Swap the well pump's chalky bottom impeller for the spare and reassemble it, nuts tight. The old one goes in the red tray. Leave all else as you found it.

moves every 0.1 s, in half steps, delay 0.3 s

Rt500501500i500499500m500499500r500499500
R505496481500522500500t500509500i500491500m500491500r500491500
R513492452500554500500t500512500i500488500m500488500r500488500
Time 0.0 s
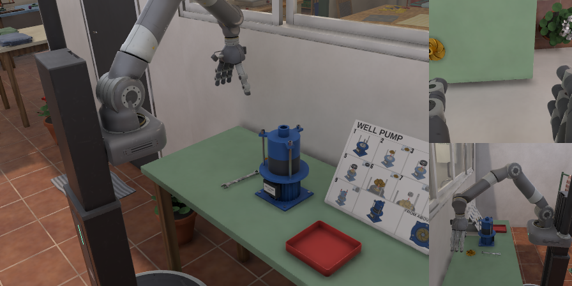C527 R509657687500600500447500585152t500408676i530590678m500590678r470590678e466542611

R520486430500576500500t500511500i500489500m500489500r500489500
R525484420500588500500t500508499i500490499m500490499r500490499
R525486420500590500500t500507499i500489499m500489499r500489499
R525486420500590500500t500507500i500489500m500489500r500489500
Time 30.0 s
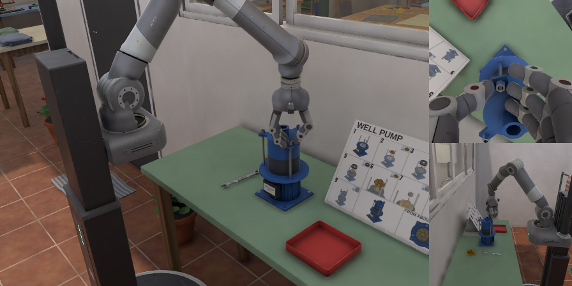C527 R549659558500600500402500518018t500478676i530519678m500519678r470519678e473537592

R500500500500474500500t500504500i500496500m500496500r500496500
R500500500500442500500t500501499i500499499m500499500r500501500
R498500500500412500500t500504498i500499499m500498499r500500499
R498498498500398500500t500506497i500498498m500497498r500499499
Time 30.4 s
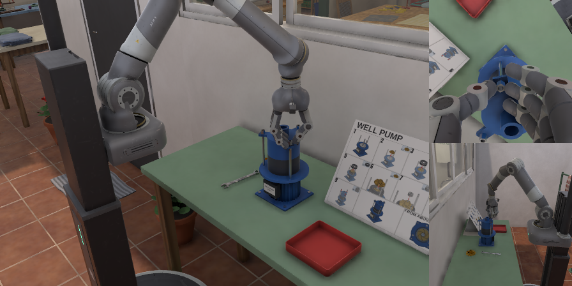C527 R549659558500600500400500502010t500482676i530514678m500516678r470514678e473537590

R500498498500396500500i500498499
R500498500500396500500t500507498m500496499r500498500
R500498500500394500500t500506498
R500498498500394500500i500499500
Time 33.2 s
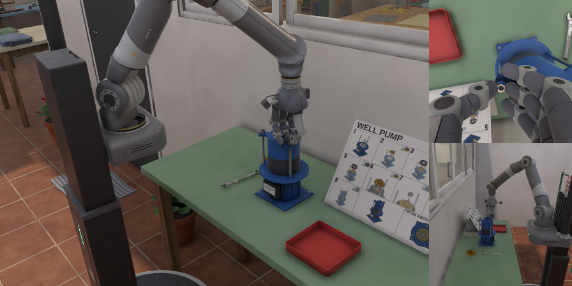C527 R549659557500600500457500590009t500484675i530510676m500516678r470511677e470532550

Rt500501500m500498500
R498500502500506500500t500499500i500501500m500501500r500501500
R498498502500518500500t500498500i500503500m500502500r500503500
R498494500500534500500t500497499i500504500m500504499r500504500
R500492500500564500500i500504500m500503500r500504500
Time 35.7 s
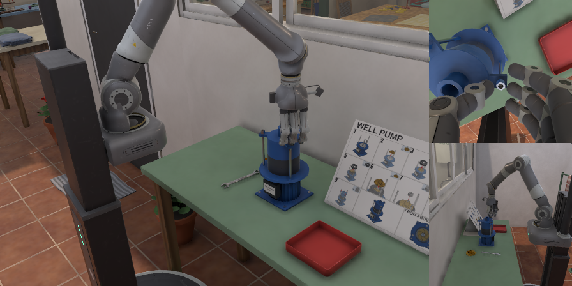C527 R549657558500600500480500402018t500478676i530519678m500520678r470520678e470531575

R500502500498604500500
R498504500498604500500
R500504502500604500500e505512532
R500508500500604500500
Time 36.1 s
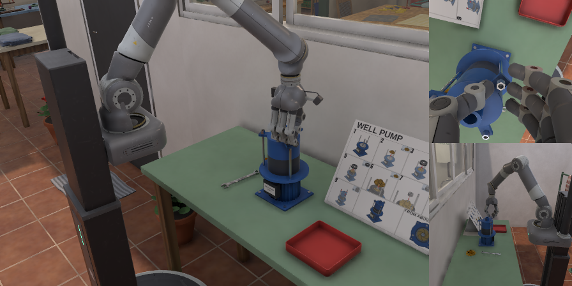C527 R549657558500600500422500438018t500478676i530519678m500520678r470520678e471533582

R502508498498596500500
R500506500498558500500
R500502502500520500500
hold
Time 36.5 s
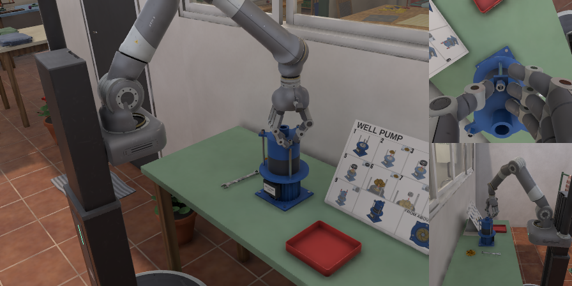C527 R549659558499600500401499511018t500478676i530519678m500520678r470520678e473536590

R500500498
Rt500505500i500496500m500496500r500496500
R500500500500496500500m500495500
R500500500500494500500t500505500i500495500m500495500r500496500
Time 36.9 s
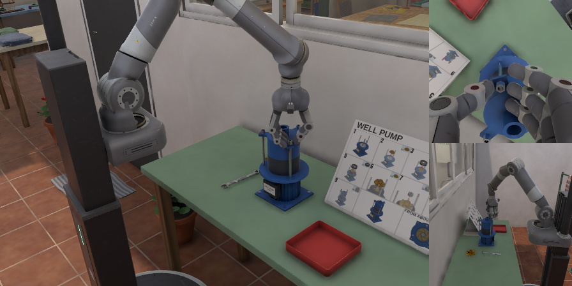C527 R549659558499600500402499520018t500478676i530519678m500520678r470520678e473537591

R500500500500488500500t500504500i500496500m500495500r500495500
R500500500500476500500t500502499i500500499m500499499r500500499
R498500500500442500500t500505497i500500499m500497498r500499499
R498500500500410500500t500507497i500499499m500496498r500499499
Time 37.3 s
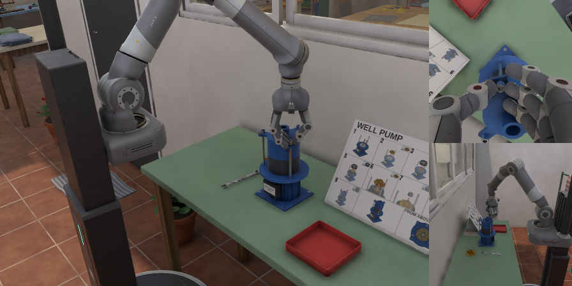C527 R549659558499600500401499514010t500482676i530515678m500516679r470515678e473537590

R500498500500398500500t500507497
R500498500500396500500i500498500
R500498500500394500500r500499500
R500498498502394500500m500495498
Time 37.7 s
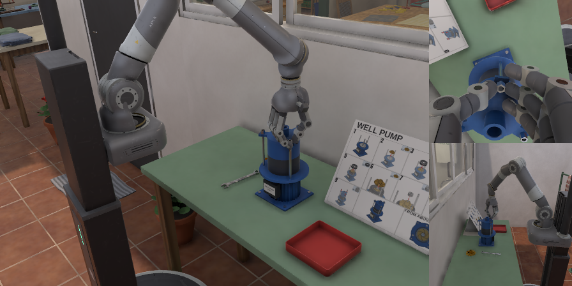C527 R549659558500600499415499448009t500484675i530513677m500516678r470514677e472534584

R500498498502396500500t500506498i500499500m500494498r500499500e496490458
R500498498500396500500
R500498498500396500500
R500498500500394500500
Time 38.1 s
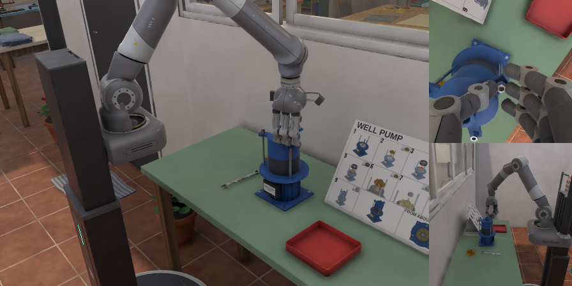C527 R549659558500600500479500402009t500484675i530512677m500516678r470513677e471532576

R500498500500394500500t500507498
R502498500502396502500
R502498500502396502500
R502500500500396500500i500499500m500493498r500499500
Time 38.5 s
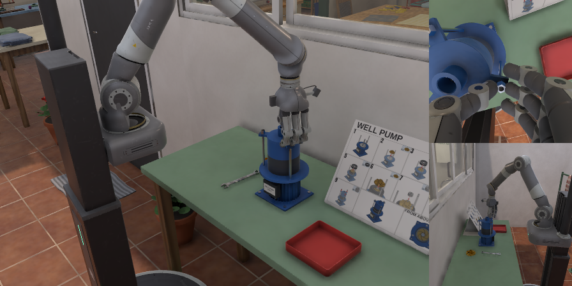C527 R549659558500600499556499417009t500484676i530512677m500516678r470512677e470531570

R502500500500396500500
R502498500500396500500t500507497m500494498
R502500500500394500500
R500500502500394502500
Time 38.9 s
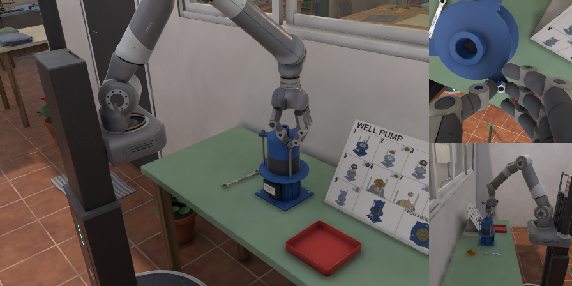C527 R549659558500600499598500483009t500484676i530511677m500516678r470512677e470531564

R502498502500394502500
R502500502502396502500
R500500502502396500500
R500500502500396500500
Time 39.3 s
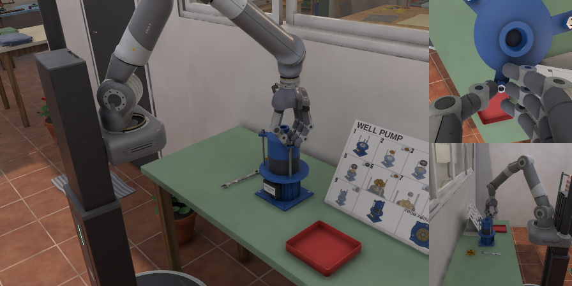C527 R549659557500600499580501560009t500484676i530511677m500516678r470512677e470531559

R500498502500394500500
R501500504500394502500m500493498e499504468
R498500502500396502500
R498500502500404500500
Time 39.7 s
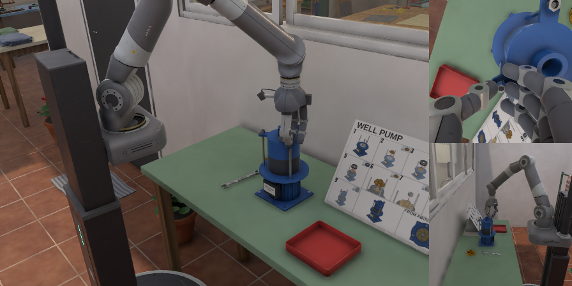C527 R549659557500600500512500599009t500484676i530511677m500516678r470511677e470531554

R498500502500440500500
R498500502500480500500
hold
hold
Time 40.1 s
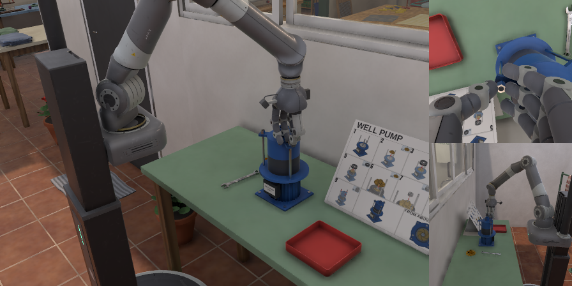C527 R549659557500600499457501590009t500484676i530511677m500516678r470511677e470532549

Rt500506498m500495498
R498498502500506502500t500502499m500498499
R498496502500518502500t500499500i500501500m500501500r500501500
R498494502500534500500t500498500i500503500m500502500r500503500
R498492500500562500500t500497500i500504500m500504500r500504500
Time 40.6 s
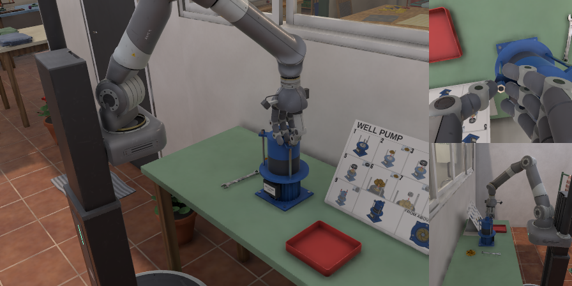C527 R549659557500600499457501590009t500484676i530511677m500516678r470511677e470532549

R498492500500588500500t500497500i500504500m500504500r500504500
R500496500500598500500i500503500
R500498500500600500500t500498500i500504501m500501500r500503501
R500500500500600500500r500503501
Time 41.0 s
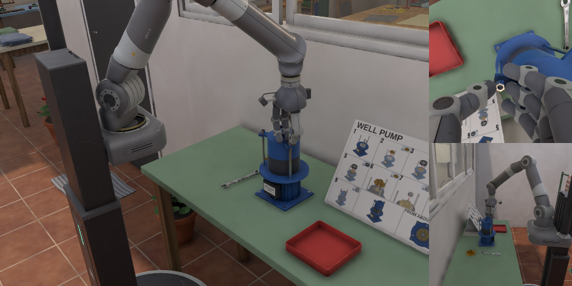C527 R549658558499600500492500600014t500481676i530514677m500518679r470514677e469531552

R500500500500600500500i500503501r500503501
R500500500498600500500i500503501
R500500500498600500500
R500500500500600498500
